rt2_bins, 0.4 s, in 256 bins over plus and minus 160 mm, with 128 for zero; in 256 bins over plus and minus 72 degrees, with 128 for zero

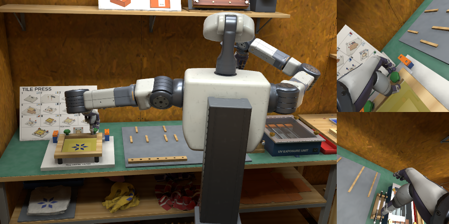R 612 -125 406, 0 0 -100, 100 0 0, 96, tips 15 -12 123, 21 106 124, 4 106 125, -13 107 122, -28 104 102. L 512 600 99, 0 1 -100, -100 8 1, 43, tips 15 -18 124, 24 -75 125, 6 -75 125, -10 -41 62, -21 -39 56. Base. Camera -1191 162 869, 93 3 -36, 4 -100 4

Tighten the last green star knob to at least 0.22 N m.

0 128 128 128 128 128 128 0 128 128 128 128 128 128 128 128 128 128 128 128 128 128 128 128 127 128 128 128 173 144 128 128 128 128 128 128 128 128 128 128 128 130 128 128 129 128 128 128
